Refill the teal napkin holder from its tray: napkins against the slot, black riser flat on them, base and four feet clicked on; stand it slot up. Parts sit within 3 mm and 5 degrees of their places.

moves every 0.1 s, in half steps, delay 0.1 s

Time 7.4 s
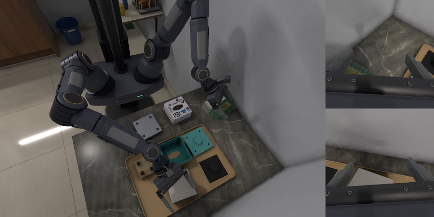C559 R531678255552552433422498438110e432617318 L590663350572558461452500412110e535568421

R501516520520530501500
R496520527525530502500
R491522532527528504500
R489522536529522506500
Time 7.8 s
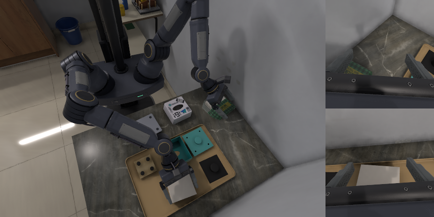C559 R531683260536565433410506457110e439618321 L590663350572558461452500412110e535568421

R487520532525518506500
R490516528521514507500
R493508519513508504500
hold
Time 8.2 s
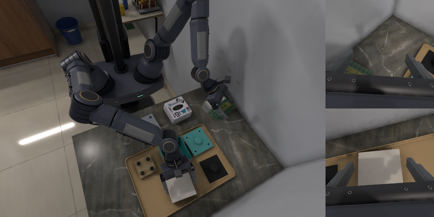C559 R529686266526576441406508468110e441619322 L590663350572558461452500412110e535568421

hold
hold
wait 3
R496496501 L496496501
hold
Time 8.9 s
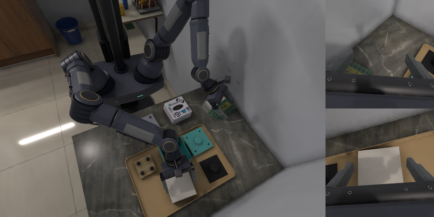C559 R529686266526576441406508468110e441619321 L590663350572558461452500412110e535568421

L496496503
hold
hold
R500512502500502500500
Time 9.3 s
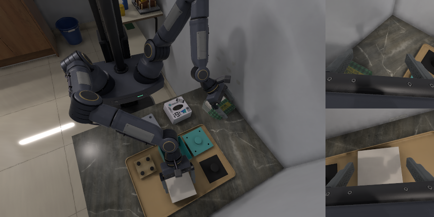C559 R529686266526576441406508468110e441619321 L590663350572558461452500412110e535568422

R501526504
R501530504
R498524502
R500512502
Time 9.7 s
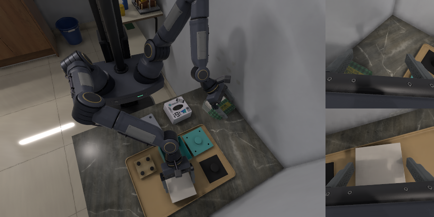C559 R529692267526577441405508469110e443622321 L590663350572558461452500412110e535568422

R505502503
R507498503
R507498503
R503500504498500502500
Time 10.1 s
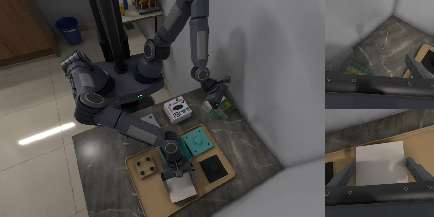C559 R531693267526577441405508469110e444623322 L590663350572558461452500412110e535568422

R501500504497500507500
R498502502496500511500
R498504500496500511500
hold
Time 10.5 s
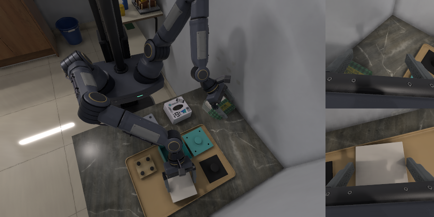C559 R531692267521576439405502469110e447623323 L590663351572558461452500412110e535568421

R496508501501500504497
hold
hold
hold
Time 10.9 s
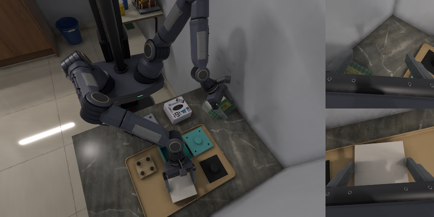C559 R531694267520577439405500469108e448624324 L590663350572558461452500412110e535568421

R498496500500500500497
hold
hold
R498498502500500500497
hold
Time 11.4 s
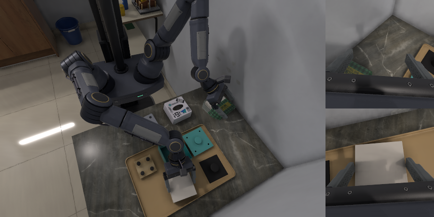C559 R531694267520577439405500469107e448624324 L590663350572558461452500412110e535568422

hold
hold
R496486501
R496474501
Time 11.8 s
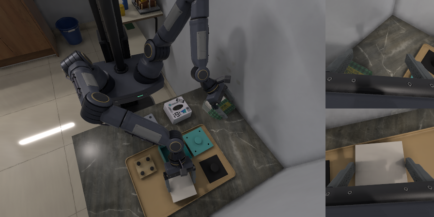C559 R531693267520577439405500469106e448624324 L590663350572558461452500412110e535568422

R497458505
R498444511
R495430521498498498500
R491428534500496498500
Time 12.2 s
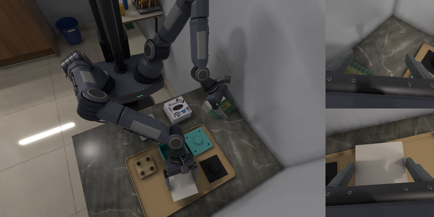C559 R531682269521576439405500468108e445617325 L590663350572558461452500412110e535568422

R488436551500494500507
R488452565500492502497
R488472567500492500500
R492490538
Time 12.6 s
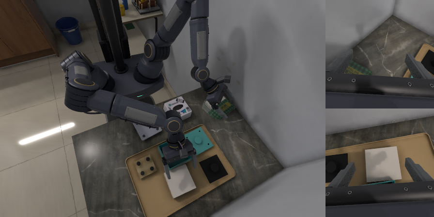C559 R529671282524576440407500463105e439606327 L590663351572558461452500412110e535568422

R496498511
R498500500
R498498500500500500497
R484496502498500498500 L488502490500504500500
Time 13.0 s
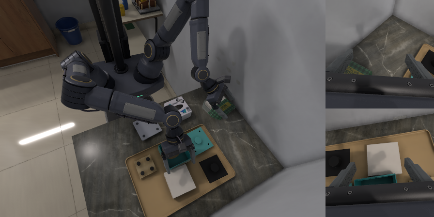C559 R528671283524576440407500463099e439605327 L590663350572558461452500412110e535568421

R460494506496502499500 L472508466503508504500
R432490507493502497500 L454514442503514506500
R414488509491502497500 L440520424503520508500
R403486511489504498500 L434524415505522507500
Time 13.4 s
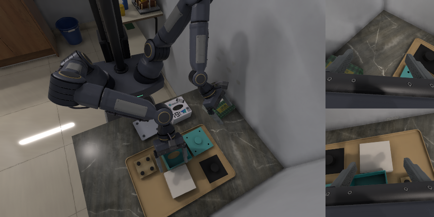C559 R516670284525573436407500464099e428598327 L581667339565561455444500417110e537570415

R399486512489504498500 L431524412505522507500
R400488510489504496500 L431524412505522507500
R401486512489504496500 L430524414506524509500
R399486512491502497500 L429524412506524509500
